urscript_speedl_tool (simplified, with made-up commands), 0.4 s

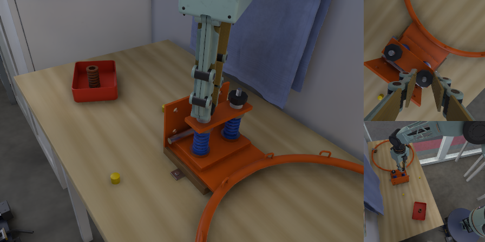R 59 298 442, 0 100 0, -37 0 -93, 34. Camera 465, 3 62 78, 100 -5 0

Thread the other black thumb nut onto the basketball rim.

speedl(in_tool([0.000, 0.000, 0.007, 0.00, 0.00, 0.00]), a=5)
rq_move(214)
